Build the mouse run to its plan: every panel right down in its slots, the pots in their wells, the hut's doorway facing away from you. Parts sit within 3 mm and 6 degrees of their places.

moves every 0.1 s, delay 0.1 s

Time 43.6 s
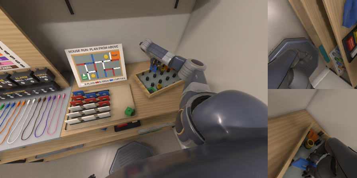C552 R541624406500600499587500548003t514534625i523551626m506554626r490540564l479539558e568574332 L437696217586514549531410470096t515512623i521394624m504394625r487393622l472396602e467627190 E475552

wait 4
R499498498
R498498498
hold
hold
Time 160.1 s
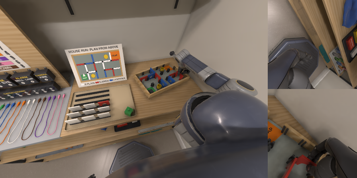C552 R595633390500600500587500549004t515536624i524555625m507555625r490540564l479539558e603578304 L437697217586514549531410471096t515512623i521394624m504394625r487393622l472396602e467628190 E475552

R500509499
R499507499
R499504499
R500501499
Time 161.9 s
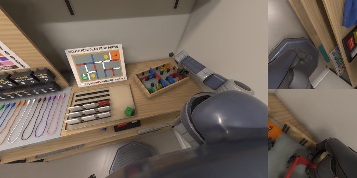C552 R595632390500600500587500549015t515532624i524562625m507562625r490540566l479539559e603577304 L437697217586514549531410471096t515512623i521394624m504394625r487393622l472396602e467628190 E475552

R489480497500498500500e501489503
R475490496500496500500
R459497494500493500500
R445499491500490500500e492504510
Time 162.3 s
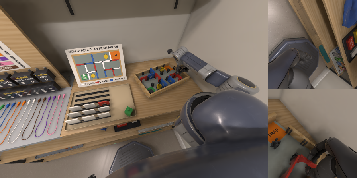C552 R584627388500600500584500555015t515532624i524562625m507563625r490540566l479539559e602576306 L437697217586514549531410470096t515512623i521394624m504394625r487393622l472396602e467628190 E475552

R438499490500489500500e489503514
R435499489500489500500e486501518
R435500488500488500500e482502521
R436499488500488500500e479503522
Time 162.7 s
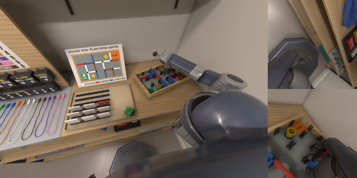C552 R557627384501600500573499568015t515532624i524562625m507563625r490540566l479539559e596576313 L437697217586514549531410470096t515512623i521394624m504394625r487393622l472396602e467628190 E475552

R437499487499489501500e476503523
R437500486499489501500e473502524
R437500485500488500500e469502524
R437499483500488500500e467502523
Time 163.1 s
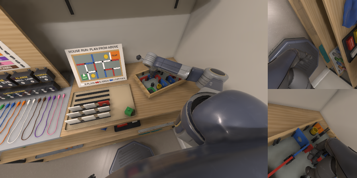C552 R529627377500600500560500580015t515532624i524562625m507563625r490540566l479539559e584577323 L437696217586514549531410471096t515512623i521394624m504394625r487393622l472396602e467627190 E475552

R438499482500488500500e463502522
R438499481500489500500e461503520
R438499479500489501500e458502518
R439500477500488501500e455499516
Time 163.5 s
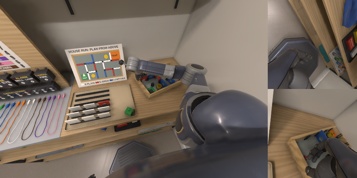C552 R502627369500600500545500589015t515532624i524562625m507563625r490540566l479539559e567578332 L437697217586514549531410470096t515512623i521394624m504394625r487393622l472396602e467627190 E475552

R440500476500488500500e454500513
R440499475500488500500e452500510
R440499474500488501500e451500506
R441499472500489501500e449500502
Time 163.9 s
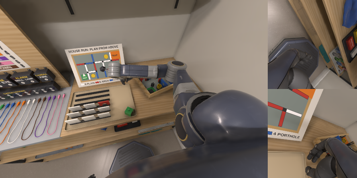C552 R475627358500600500528500596015t515532624i524562625m507563625r490540566l479539559e546578336 L437697217586514549531410470096t515512623i521394624m504394625r487393622l472396602e467627190 E475552

R441499470500489500500e449498499
R442500469500488500500e448497495
R442499468500488501500e450497491
R442499467500488501500e450497487
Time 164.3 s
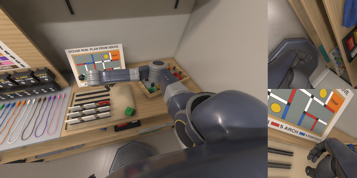C552 R449627344501600500511500599015t515532624i524562625m507563625r490540566l479539559e523577334 L437697217586514549531410470096t515512623i521394624m504394625r487393622l472396602e467627190 E475552

R442499466500488501500e450496483
R443500465500489501500e450496478
R444499464500489501500e452495474
R444499463500488501500e454495470
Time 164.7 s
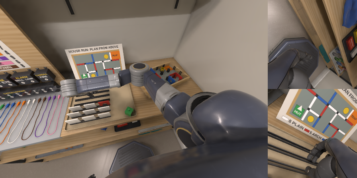C552 R421627326501600500491501600015t515532624i524562625m507563625r490540566l479539559e501575324 L437697217586514549531410470096t515512623i521394624m504394625r487393622l472396602e467628190 E475552

R447502465500489501500e457495467
R452507468501490501500
R464510476501492501500
R479511486500495501500
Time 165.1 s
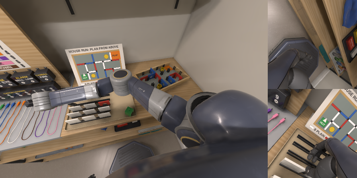C552 R403630314501600500479500598015t515532624i524562625m507563625r490540566l479539559e485574309 L437697217586514549531410470096t515512623i521394624m504394625r487393622l472396602e468627190 E475552

R492508495500498501500
R499504499
hold
hold
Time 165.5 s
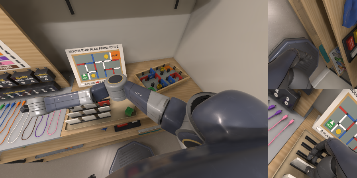C552 R400632313500600500477500597015t515532624i524562625m507563625r490540566l479539559e483575306 L437697217586514549531410470096t515512623i521394624m504394625r487393622l472396602e468627190 E475552

hold
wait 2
R503499500
hold
hold
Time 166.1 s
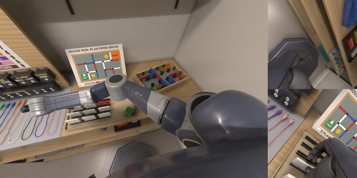C552 R401632313500600500477500597015t515532624i524562625m507563625r490540566l479539559e484575307 L437697217586514549531410470096t515512623i521394624m504394625r487393622l472396602e468627190 E475552

hold
R502509500t500504500i500496500m500495500
R501518500
R501517500t500504500i500496500m500495500
R501511500t500504500i500496500m500495500
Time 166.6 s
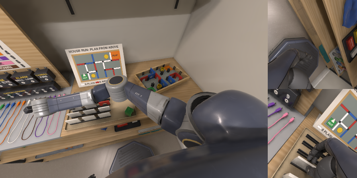C552 R401637313500600500477500597008t515535624i524558625m507558625r490540566l479539559e484578306 L437697217586514549531410470096t515512623i521394624m504394625r487393622l472396602e468627190 E475552

R501505500t500504500i500496500m500495500
Rt500504500i500495500m500495500
Rt500499500m500500499
R502498499t500503499i500500499m499499499l500500499
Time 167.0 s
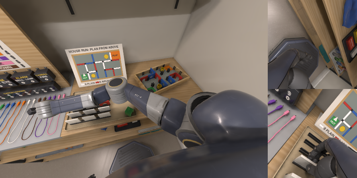C552 R401639313500600500477500597003t515536625i524554626m507554626r490540566l479539559e484579306 L437697217586514549531410470096t515512623i521394624m504394625r487393622l472396602e468627190 E475552

R501491499r500501499
R501481500i500501500r500501498l500500498
R501466500m500498499e499483505
R503456500e499476507
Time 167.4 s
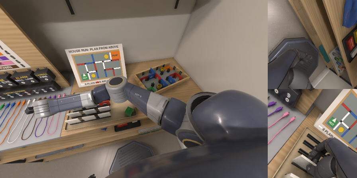C552 R401634313500600500477500597004t515537625i524556626m506555626r490541564l479539558e484575307 L437697217586514549531410470096t515512623i521394624m504394625r487393622l472396602e468627190 E475552

R510460504
R519472509500499500500
R533486518500498500500i499498499
R547495525500498500500e542503538
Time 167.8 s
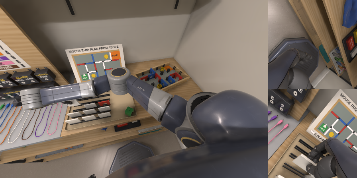C552 R406619316500600500476500597004t515537625i524556626m506555625r490541564l478539557e491570317 L437697217586514549531410470096t515512623i521394624m504394625r487393622l472396602e468628191 E475552

R555499529499497500500e552505539
R558500530499497499500e556504534
R558500531500497499500e558504528
R557500531500497500500e560504522
